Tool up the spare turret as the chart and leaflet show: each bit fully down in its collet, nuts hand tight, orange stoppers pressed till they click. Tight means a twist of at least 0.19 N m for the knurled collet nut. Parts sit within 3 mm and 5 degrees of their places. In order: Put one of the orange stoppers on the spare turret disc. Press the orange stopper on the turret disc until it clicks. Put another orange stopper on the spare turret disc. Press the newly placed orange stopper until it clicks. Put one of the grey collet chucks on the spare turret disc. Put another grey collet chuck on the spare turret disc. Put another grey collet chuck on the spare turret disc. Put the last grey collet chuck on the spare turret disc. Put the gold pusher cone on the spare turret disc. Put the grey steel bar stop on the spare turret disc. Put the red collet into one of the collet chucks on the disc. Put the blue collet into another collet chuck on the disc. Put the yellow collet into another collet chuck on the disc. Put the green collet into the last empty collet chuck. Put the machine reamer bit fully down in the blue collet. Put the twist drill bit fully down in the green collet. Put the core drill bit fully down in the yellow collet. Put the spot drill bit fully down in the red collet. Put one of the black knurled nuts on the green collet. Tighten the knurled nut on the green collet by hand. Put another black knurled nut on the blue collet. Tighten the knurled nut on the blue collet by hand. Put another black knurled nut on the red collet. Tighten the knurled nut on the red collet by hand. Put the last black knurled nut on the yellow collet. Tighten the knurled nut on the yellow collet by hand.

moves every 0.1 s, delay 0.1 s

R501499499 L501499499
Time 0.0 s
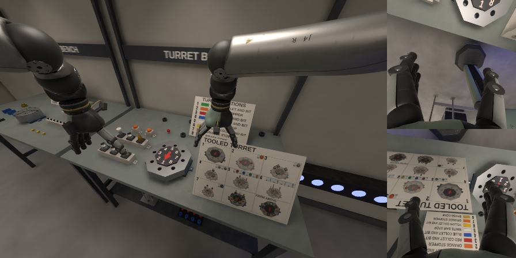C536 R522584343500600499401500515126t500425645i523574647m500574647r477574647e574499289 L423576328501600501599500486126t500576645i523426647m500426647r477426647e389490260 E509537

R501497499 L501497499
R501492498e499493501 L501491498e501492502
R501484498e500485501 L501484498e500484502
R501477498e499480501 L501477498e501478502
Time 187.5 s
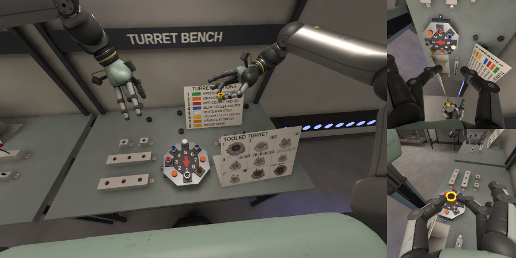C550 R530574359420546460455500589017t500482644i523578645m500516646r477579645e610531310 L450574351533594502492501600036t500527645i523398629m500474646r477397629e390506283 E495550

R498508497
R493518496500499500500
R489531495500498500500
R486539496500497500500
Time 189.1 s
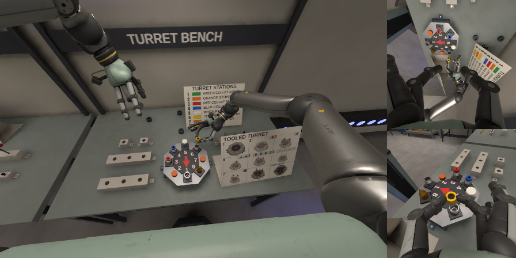C550 R508642352428545447441500581017t500482644i523578645m500516646r477579645e586563323 L450574351533594502492501600036t500527645i523398629m500474646r477397629e390506283 E495550

R498518498
hold
hold
hold
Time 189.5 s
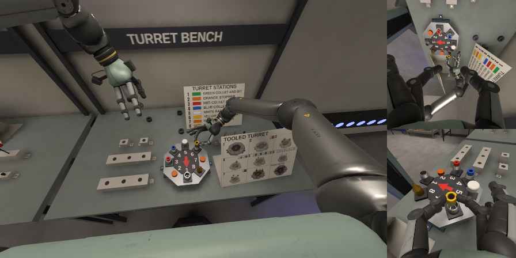C550 R508649352428545447441500580017t500482644i523578645m500516646r477579645e581568323 L450574351533594502492501600036t500527645i523398629m500474646r477397629e390506283 E495550

hold
hold
R501499499
hold
hold
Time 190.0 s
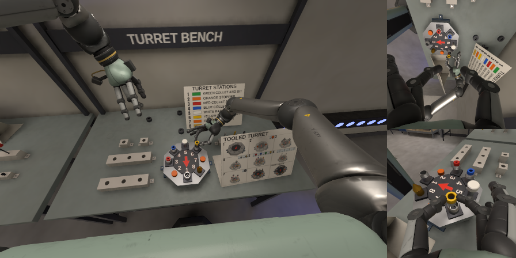C550 R508649352428545447441500580017t500482644i523578645m500516646r477579645e581568323 L450574351533594502492501600036t500527645i523398629m500474646r477397629e390506283 E495550

hold
R500500499
R499502500500500502500
R499504500
R499504499
R500503498m500469484
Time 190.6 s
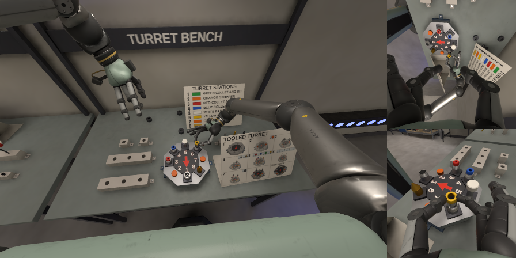C550 R507650353427544447441499580017t500482644i523578645m500516646r477579645e579570323 L450574351533594502492501600036t500527645i523398629m500474646r477397629e390506283 E495550

R500504498
R500504498
R500504498
R501504499
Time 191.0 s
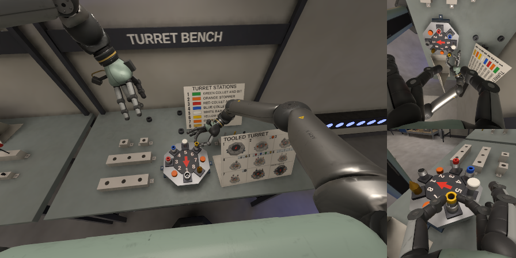C550 R507652353427544447441499580017t500482644i523578645m500516646r477579645e578571323 L450574351533594502492501600036t500527645i523398629m500474646r477397629e390506283 E495550

R501504499
R500504498
R500504498
R500504499
